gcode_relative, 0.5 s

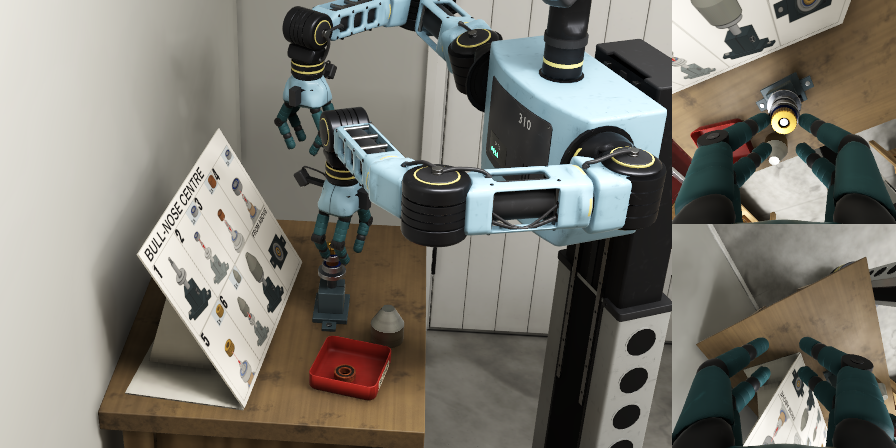R 341 -375 201, 0 0 -100, -66 75 0, 31, tips 18 -23 131, 19 24 131, -19 24 131, -19 -24 131. L 367 -104 135, 0 0 -100, -77 -64 0, 28, tips 18 23 131, 19 -22 131, -19 -22 131, -19 21 131. Base. Camera 895 1344 1108, -29 -81 -52, -95 33 2

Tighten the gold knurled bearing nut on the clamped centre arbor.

T2 G91 G1 X-1.4 Y-19.0 Z0.9 A-0.1 B-0.4 C61.1 S29.3
T2 M100 (index) 0.0 -1.2 0.0
